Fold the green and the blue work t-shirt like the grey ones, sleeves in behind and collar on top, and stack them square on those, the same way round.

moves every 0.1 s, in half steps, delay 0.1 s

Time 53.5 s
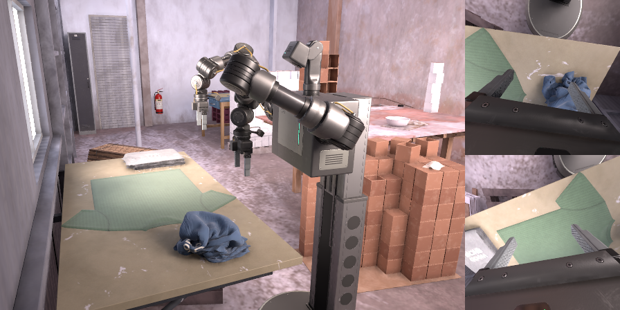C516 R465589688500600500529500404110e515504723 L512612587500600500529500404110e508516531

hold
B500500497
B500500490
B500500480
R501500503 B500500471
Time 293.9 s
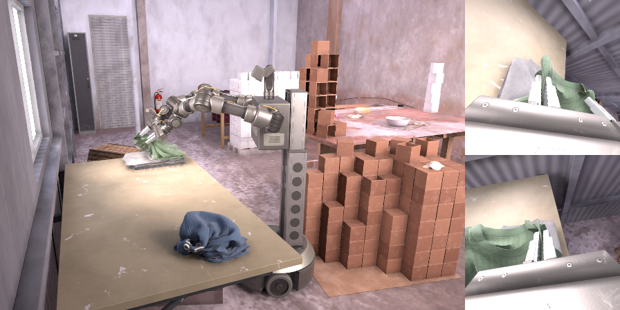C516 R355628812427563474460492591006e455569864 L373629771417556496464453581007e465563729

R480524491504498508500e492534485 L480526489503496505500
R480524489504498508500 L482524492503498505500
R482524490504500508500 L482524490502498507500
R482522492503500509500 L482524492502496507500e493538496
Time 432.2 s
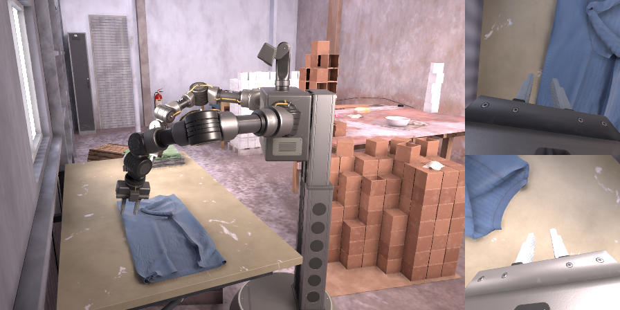C516 R393640684465591478412476540031e463553735 L401641562473594523593519532035e472555521

B512499440
B510499450
B509499459
R501498496 L501498496 B506500471
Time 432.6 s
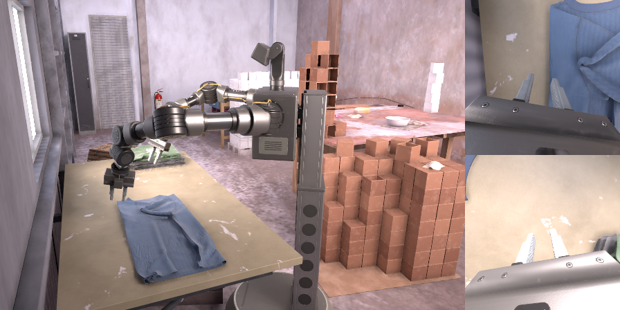C516 R397640712462591484419476554031e474553752 L385641591477594527597519516035e448555538

B503500483
R500498494 L503500492 B502500496
B504500512
B509500529
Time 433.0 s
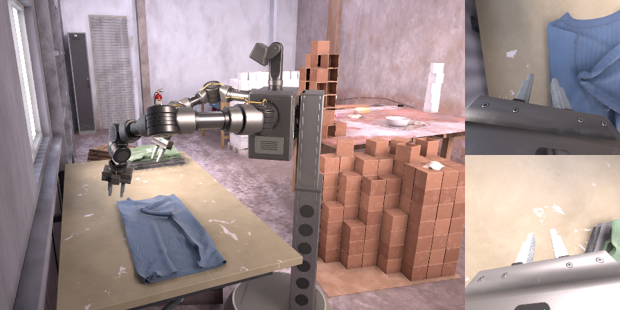C516 R397640715461591484420476556031e474553753 L383641593478594527597519515035e446555540

R497502497 L499502497 B514500545
R495504496 L497504497 B518501557
B521501566
R499498496 L501500496 B522501568
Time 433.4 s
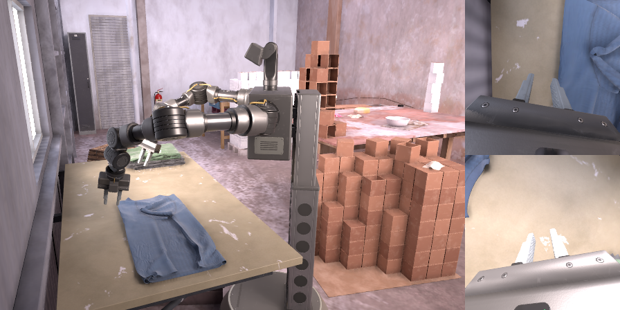C516 R380640688464591478413476542031e450553739 L386641566474594523594519530035e457555524

B522501567
B519501562
B517501553
B512500538
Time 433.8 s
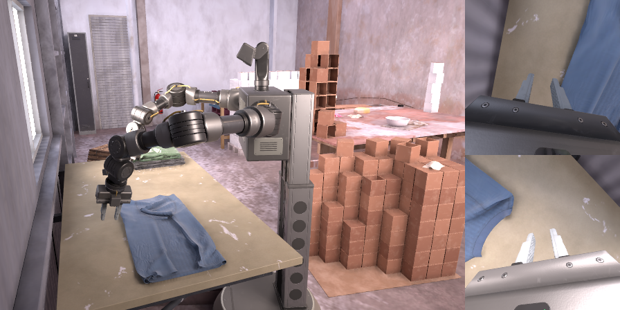C516 R367640654469591472406476525031e426553717 L395641536470594518586519547035e473555508

B507500522
R502498507 L500496506
R503498509500500500500 L499496508
hold
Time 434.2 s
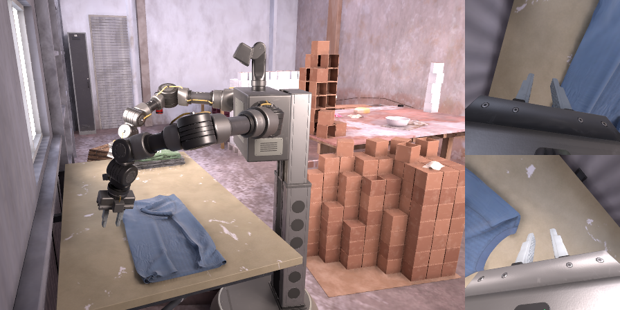C516 R365640647470591471405476521031e422553712 L398641530469594517584519550035e476555505

R500500500 L500500500
hold
hold
hold
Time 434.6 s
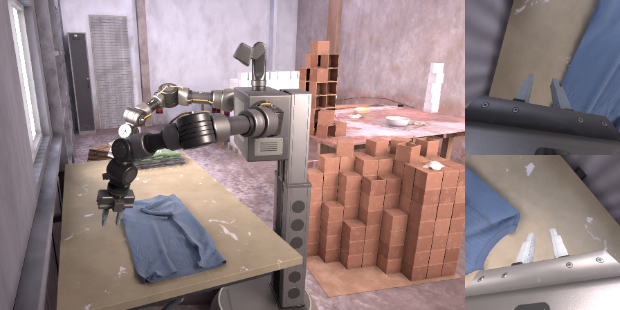C516 R365640648470591471405476521031e422553713 L398641530469594517584519550035e476555505

hold
R504498499499504496500 L512496533503492499503
R508498494499506491504 L523494564506482496500
R509496492499506489500 L527492576506480494500
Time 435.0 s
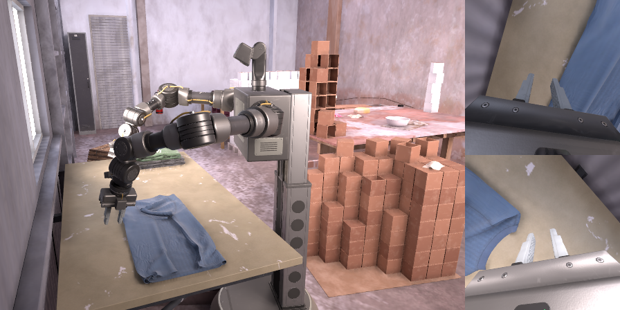C516 R366640647473592472405479524031e422552712 L400641537469594517581517556037e476554505

R508496496499508489507 L526490580506480494503
R508496496499508489500 L524492580506480494500
R508496494499508489500 L526494576506480494500
R509496492497508489500 L527492576506480494500
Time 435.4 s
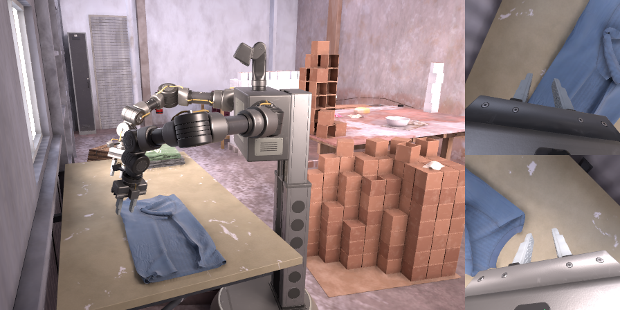C516 R368639646479594473405487529038e422552709 L406639554471594516572510568040e472554508

R508496494499508489504 L527492576506480494503
R508496496499508489500 L524492580506480494500e468488534
R508496494499506489503 L525492578506478494500e467490536
R508496494499506489500 L527490578506478494500
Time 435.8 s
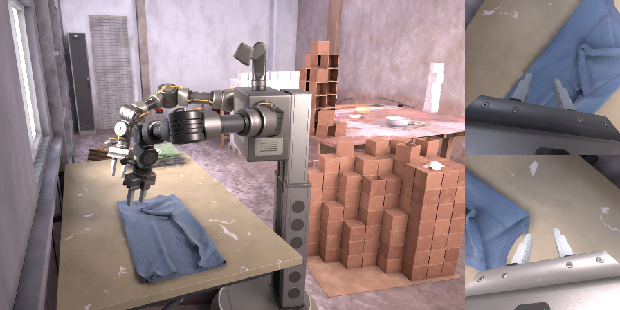C516 R369638645485595473406495535045e422552706 L411637571473595516561504579043e466553514

R509496492499508489500 L527494576506480494500
R509500490498510493500 L524498575505484497500
R509504484499510497500 L520502574502486501503
R508506484500510500500 L517504575500486500500
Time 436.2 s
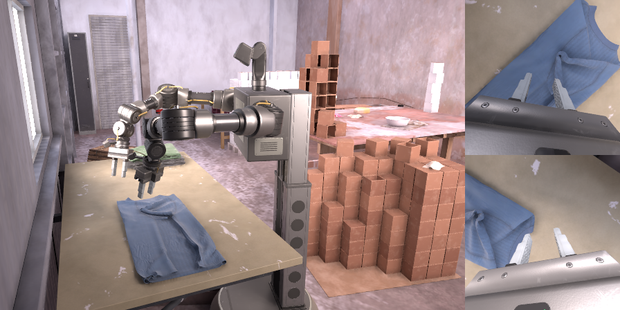C516 R371638642488596473409500541045e422553704 L416637588472595515550500587043e459553524

R508506484499508502500 L518506573500486500500
R508506484499510502500 L520506574501486503500
R508504484500510500500 L520506574501486503500e464498572
R510504482500510500500 L520506574502486501500e465492581
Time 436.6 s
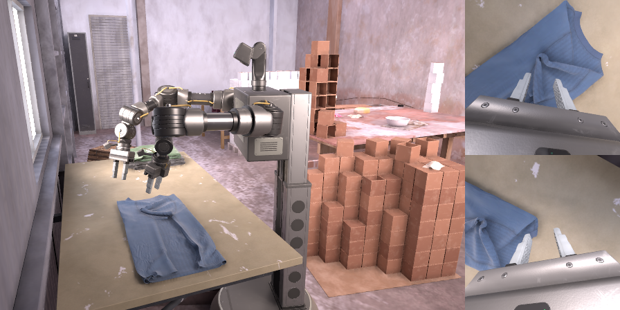C516 R373639639486595474412500547045e422554702 L420638604470594513540500592046e450553539

R510506482498510499500 L519504571500486500500e469494582
R508506482497510501500 L520504574499488502500
R508504484499510502500 L519504576501488503500e476488591
R508504484500510500500 L520506574502486501500e482476593
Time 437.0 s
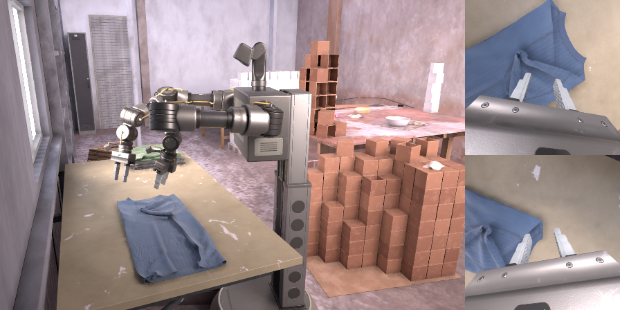C516 R375641635483595474416500554045e422556700 L424639620468594510531500595046e444552557

R508506482500508500500 L519506571502486501500e487486597
R508516482500508500500 L520518574500488500500e490504600
R508524482500510500500 L519528578500488500500e496500608
R508528482500510500500 L520534580500488500500e501508606
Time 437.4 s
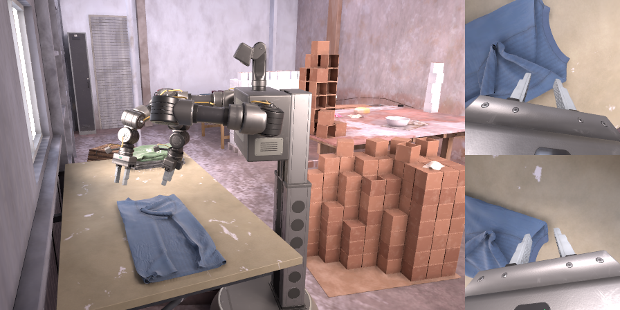C516 R377644631482595475420500560045e422558697 L428643637467594507521500598046e441550579

R509526484499508502500 L517530575499490502500e505516592
R506516489 L513518544
R504506495500502500500 L506506515500498500500
hold
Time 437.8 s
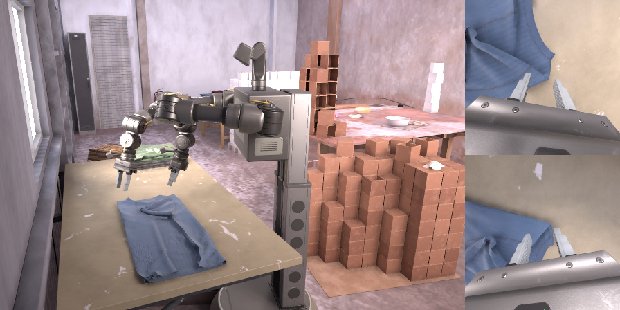C516 R378648629480595476422500563045e422561695 L431647648466594505516501599046e442553593

hold
hold
hold
hold
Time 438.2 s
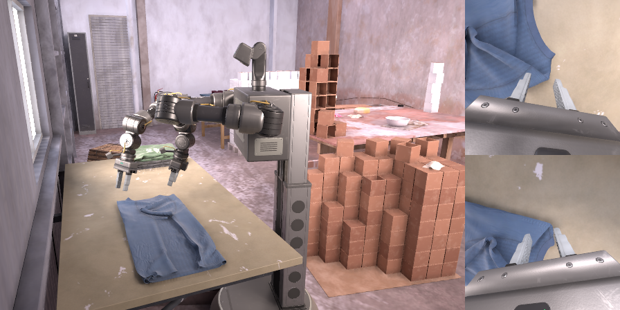C516 R378648629480595476423500563045e422561695 L431647647466594505516500599046e442553592

R499498502
hold
R502500501
hold
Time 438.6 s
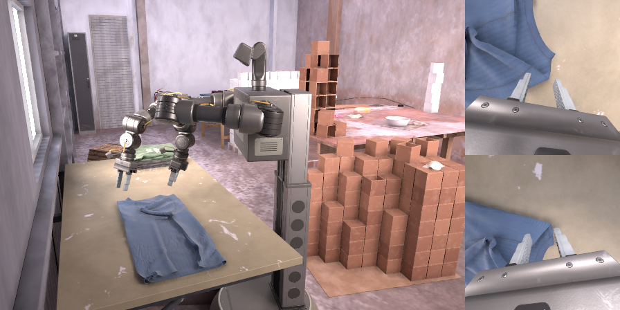C516 R378647629480595476422500563045e422561695 L431647647466594505516500599046e442553592

R500500500
R498508499498500499500 L500510500
R496526499494500498500 L497526501496500499500
R494538498493500496500 L496538505494500498500
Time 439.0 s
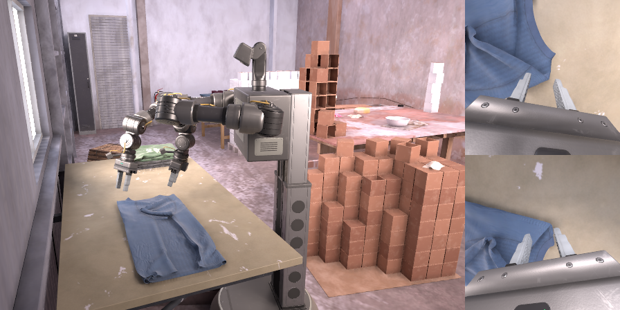C516 R378650629481595474423502563045e422563695 L431650647467594504516501599046e442555593

R494542498491500495500 L497540508495500496500
R496542499 L499542504495500496500
R498542499 L499544502
R501536498 L500538500
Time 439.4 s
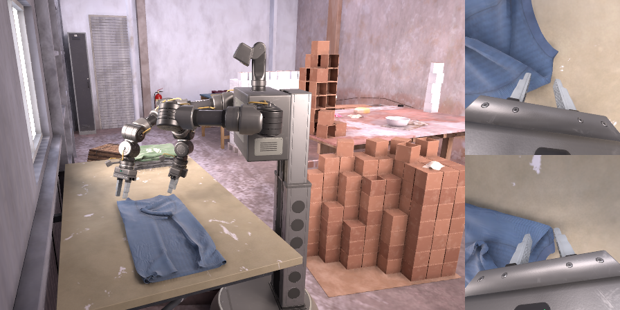C516 R376659629483594471423506563045e423570695 L430659648469595501516505599046e442562597

R503530499 L501528498
R501518498 L500516500
hold
hold
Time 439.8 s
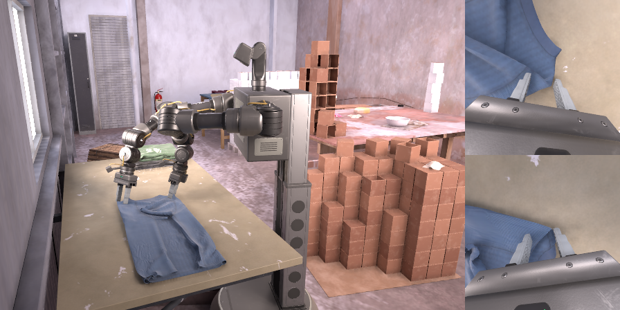C516 R377664628483594471423506563045e423573694 L430664648469595501516504599046e443565597

hold
L500500500
hold
L501502498
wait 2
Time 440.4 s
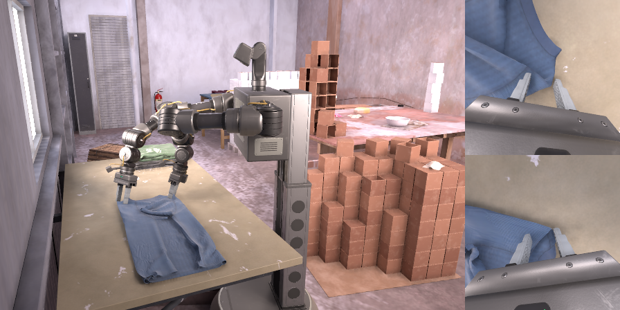C516 R377664628483594471423506563045e423573694 L430664648469595501516504599046e443565597

hold
R500502500
R500504500 L500504500
R501508498 L500506500
R501508498 L502506501
R500508500 L502506501
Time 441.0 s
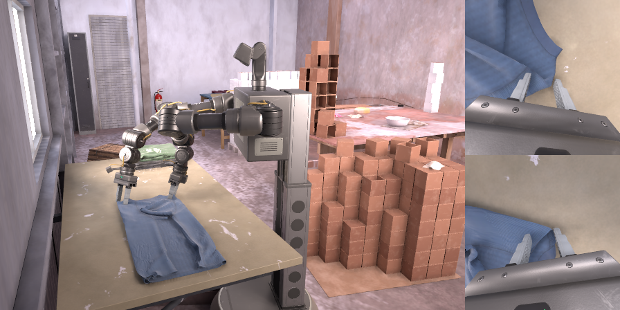C516 R377665628483594471423506563045e423574693 L430665648469595501516504599046e443566597

R499508502 L500506500
hold
R500508500 L500506500
hold
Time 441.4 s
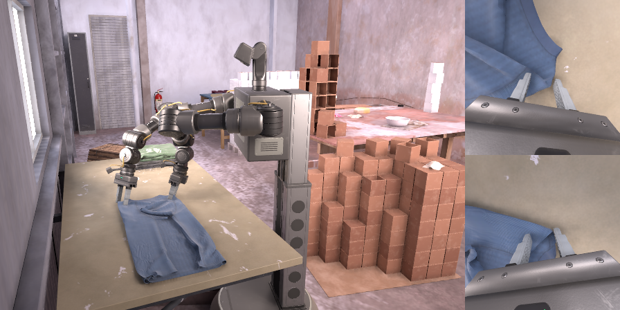C516 R377665628483594470423506563045e423574693 L430665648468595500516505599046e443566597

hold
R500510500500500500496 L501506498502500501495
R503510499
R503508499501500498490 L499506496501500498490
R503508499 L499506496
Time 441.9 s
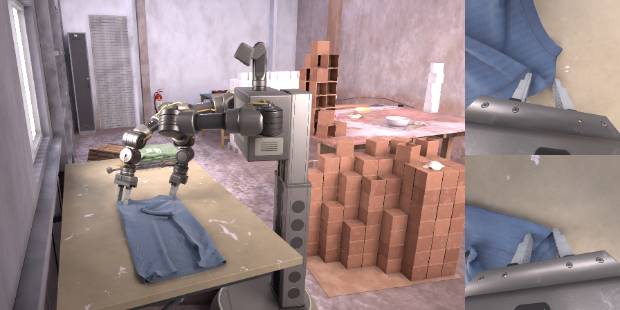C516 R377665628483594470423506563035e423574693 L430665648468595501516505599036e443566597

R503508499500500500495 L499508496501500498494
R503510497 L499506496
R503510499500500500495 L499506496503500499495
R505508497 L498506493
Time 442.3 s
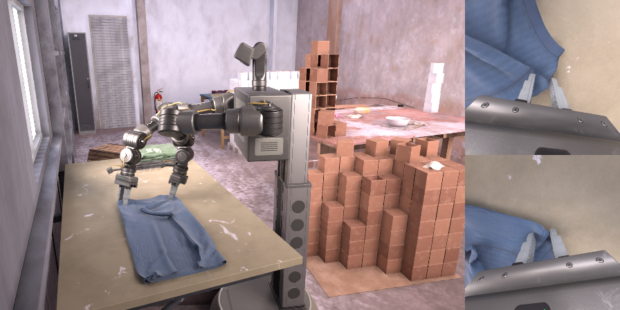C516 R378665627483594469422506563025e423574693 L430665647468595501516505599025e442566596

R503508499503500499495 L498508493501500498495
R503510499
R503510499500500500494 L499506496500500500495
R505510497 L500506494
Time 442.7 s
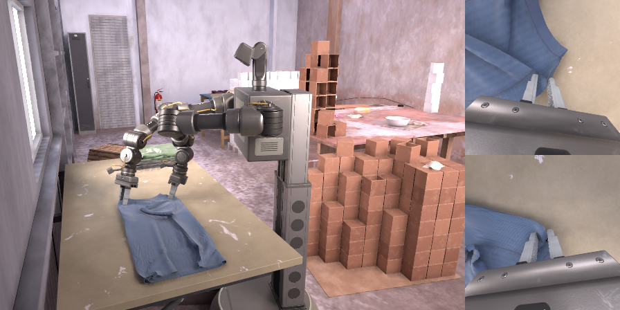C516 R379665626483594470422506563015e423574693 L430665646468595501516505599016e442566595

R503510499502500501495 L499508496501500498495
R505510497 L497506495
R503510497501500498497 L497506495501500498496
R503508499501500498500 L498508493
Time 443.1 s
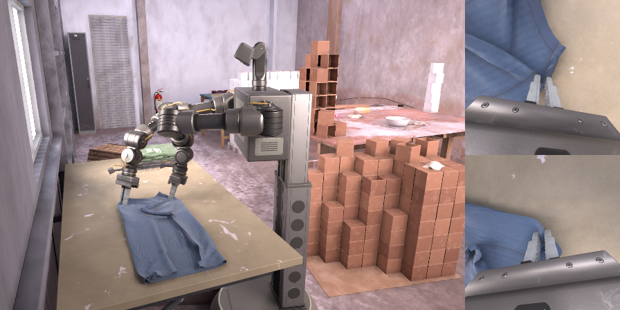C516 R379665626483594470423506563007e423574693 L430665645468595501516504599006e442566594

R503508499 L500506494
R505510497 L498506493
hold
R503508499
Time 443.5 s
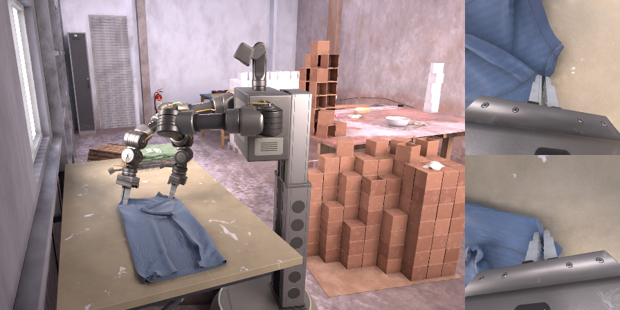C516 R380665626483594470423506563007e423574693 L430665645468595501516504599006e442566593

L499508496
hold
L499506496
R503510499
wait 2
R501508498
hold
R503506499 L499504497
R501502498 L499500497
R499490497502500501500 L501488496
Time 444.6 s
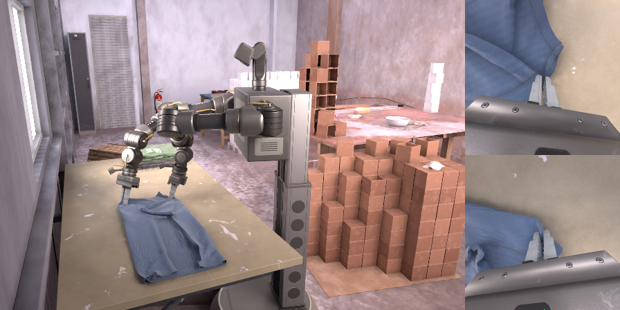C516 R380665626483594470423506563007e423574693 L430665644468595501516504599005e442566593

R499474496504500501500 L503472497500500500495
R501462490504500501495 L504460493
R504458489 L508460490
R504458487502500501500 L506460489502500501500
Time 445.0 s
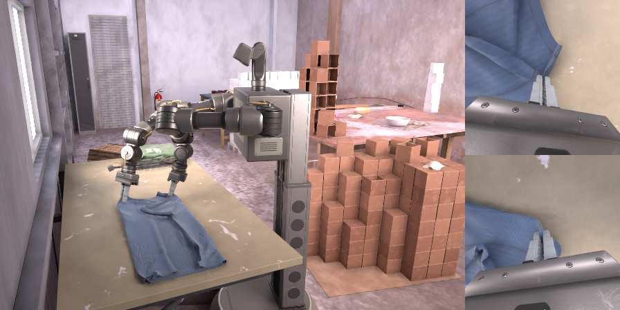C516 R380659624482594472422504563005e423569692 L430658643468595501516504599003e442560591

R506460487 L506462489
R507464485502500501500 L505464485502500501500
R508466484502502501500 L508466482
R508466482 L509466480502498501500
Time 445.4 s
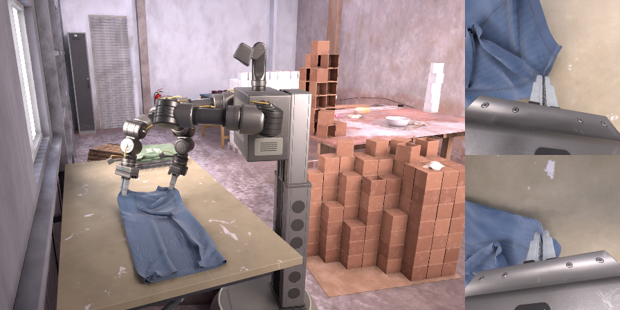C516 R381650621482595473423503563004e423564690 L431650640467595503516503599003e441554587

R506466481502502501500 L508466482
R507466479 L508466482e503464484
R509466480502502501500 L509466480500498500500e506454489
R509464478 L509464478502498501500e509444486
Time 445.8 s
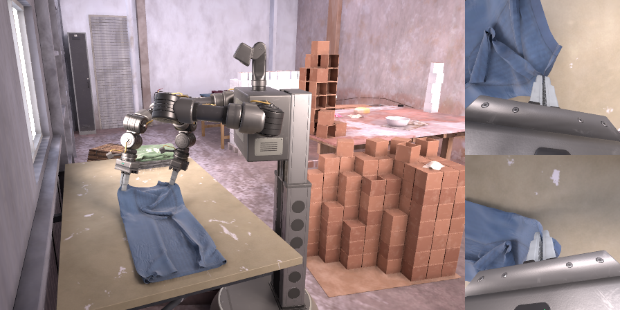C516 R383643617481595475423502564004e424559686 L433642636467594503515502599003e442546583

R513462473502502501500 L513464475e510448482
R514462471502504501500 L512462470
R512462470502504501500 L513462468502498501500
R511462468502504501500 L513462468
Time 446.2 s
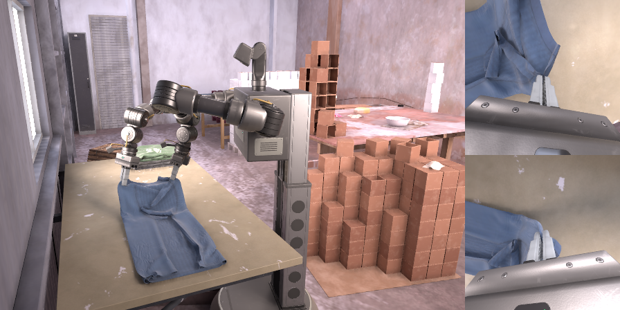C516 R386635611481595476425501566004e426553680 L436634630466594504514501599003e444536577

R512464470 L514464471
R514462471499502502500 L514462471
R514462469 L514464469
R513464466497500503500 L513464466
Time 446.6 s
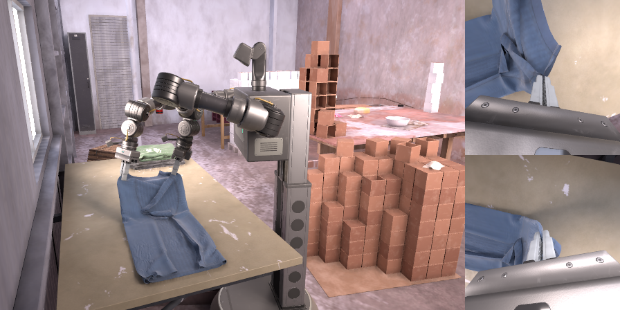C516 R388626605480595477426500567004e428548674 L439626623466594504513500599003e447529570

R514464465497500503500 L513464466
R513464466497500503500 L515464467
R513466468 L514466469
R509478480 L508480482
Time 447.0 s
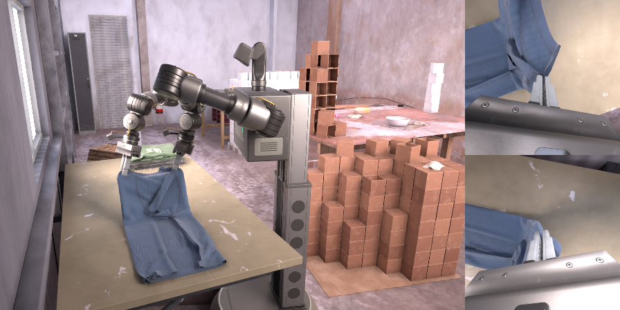C516 R391618597478594475426500567004e431544669 L442618616466594504513500599003e451522562

L502494494
hold
hold
hold
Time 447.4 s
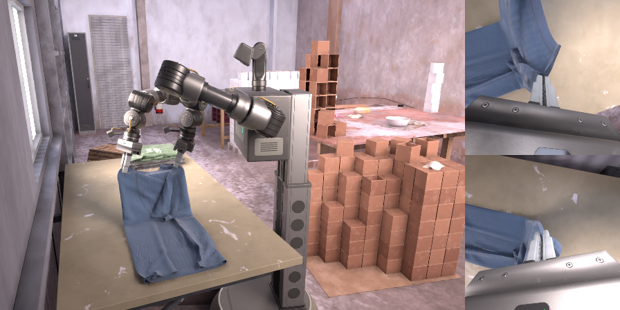C516 R392617595478594475426500567004e431544669 L442616614466594504513500599003e451521561

hold
R503500499 L504500499
hold
hold
